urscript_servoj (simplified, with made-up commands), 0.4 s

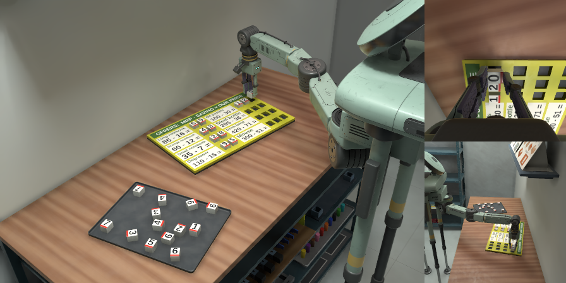R joints 46 99 -98 36 98 -93 89, 842 -348 67, -1 -7 -100, -99 17 0, 31. Torso joints 612. Base. Camera -209 1060 1025, 55 -61 -57, -75 -65 -4
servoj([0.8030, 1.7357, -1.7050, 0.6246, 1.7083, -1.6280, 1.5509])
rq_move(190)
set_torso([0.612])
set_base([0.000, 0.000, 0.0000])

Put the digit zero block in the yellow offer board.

servoj([0.8070, 1.7356, -1.7058, 0.6362, 1.7037, -1.6222, 1.5533])
rq_move(202)
